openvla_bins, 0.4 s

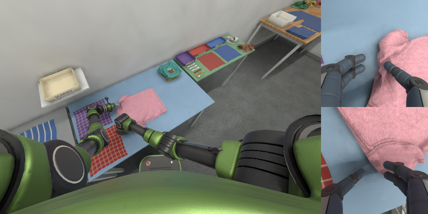R -251 194 918, 20 31 93, 83 -56 0, 35, tips 0 -27 146, 12 25 147, -12 25 147. L -406 -22 1035, 10 -19 98, 98 -15 -13, 35, tips 0 27 145, 12 -26 147, -12 -26 147. Base. Camera 1693, 0 -48 -88

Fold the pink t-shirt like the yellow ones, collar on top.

122 126 113 121 121 140 69 128 129 128 128 128 128 128 128 128 120 125 113 130 129 129 67 128 127 128 128 128 128 128 128 128 128 128 128
